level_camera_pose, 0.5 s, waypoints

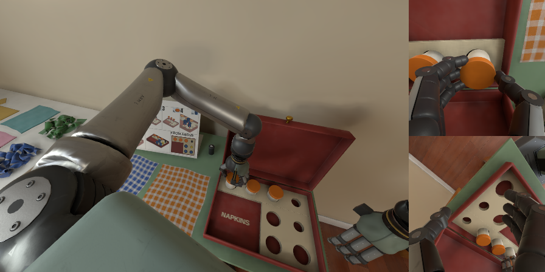R 425 514 84, 1 100 2, -86 1 -51, 85, tips 0 -52 145, 23 50 147, 0 50 147, -23 50 147. L 128 601 322, -1 100 0, -92 -1 40, 50, tips 0 36 144, 23 -22 146, 0 -32 146, -23 -25 146. Base. Head 32 46. Camera 684, 0 72 70, 100 0 0
R606629271501600502414501449085t500500500i500500500m500500500r500500500 L532650330499600500408499540050t500500500i500500500m500500500r500500500 B500500500 E500500

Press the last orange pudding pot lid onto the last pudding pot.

R606629271500600502414501449085 L532653330499600500408499540035t500465488i500516495m500519495r500519494 E499500
